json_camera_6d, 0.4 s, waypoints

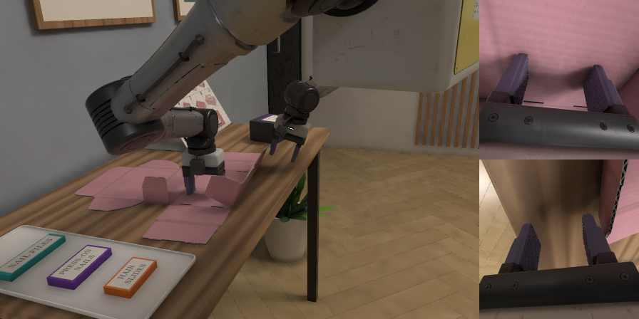R 127 -19 1161, -24 88 41, -93 -33 15, 54. L -87 75 1022, 6 94 34, 96 4 -27, 70. Base. Camera 1207, -5 -94 -34
{"right": {"position": [0.127, -0.019, 1.161], "rotation": [-0.269, 0.340, -0.901, -0.932, -0.327, 0.154], "gripper": 0.054}, "left": {"position": [-0.087, 0.075, 1.022], "rotation": [0.269, -0.340, 0.901, 0.962, 0.041, -0.271], "gripper": 0.070}, "base": [0.000, 0.000, 0.000]}

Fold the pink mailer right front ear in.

{"right": {"position": [0.080, -0.023, 1.177], "rotation": [-0.267, 0.338, -0.902, -0.931, -0.331, 0.152], "gripper": 0.054}, "left": {"position": [-0.088, 0.084, 1.024], "rotation": [0.267, -0.339, 0.902, 0.962, 0.041, -0.269], "gripper": 0.070}, "base": [0.000, 0.000, 0.000]}
